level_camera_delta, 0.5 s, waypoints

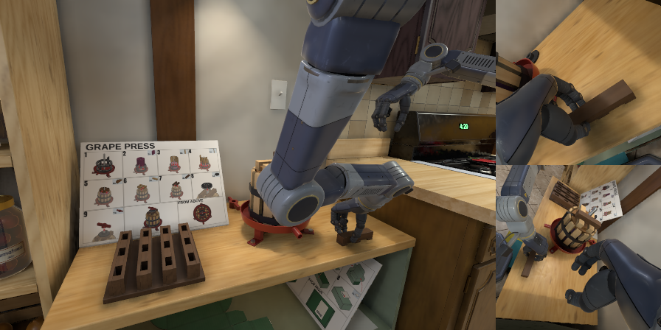R 442 41 742, 0 100 -1, -99 0 -13, 32, tips 15 23 124, 24 70 125, 6 70 125, -10 40 66, -21 39 60. L 312 357 640, 0 100 0, 38 0 -93, 23, tips 15 -27 124, 24 -65 125, 6 -65 126, -10 -40 66, -22 -40 59. Base. Camera 383, 1 23 97, 100 -4 0

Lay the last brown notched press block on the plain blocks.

R500500500500500500499t500500500i500499500m500500500r500500500l500500500 L500471500500500500483t502478493i499508497m500509496r500500494l501499496 B500500500
